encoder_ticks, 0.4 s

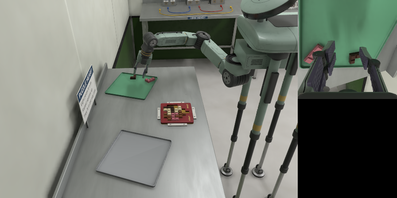R joints 70 102 -76 100 89 -88 -58, 773 -185 937, 33 -11 -94, 94 0 33, 49. Torso joints 589. Base. Camera 622 1196 1712, 6 -81 -58, -100 -4 -5
2846,3207,1180,3182,3059,1045,1387,49,589,0,0,2048

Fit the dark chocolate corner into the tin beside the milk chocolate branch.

2684,3201,1110,2793,3132,934,1158,49,588,0,0,2048
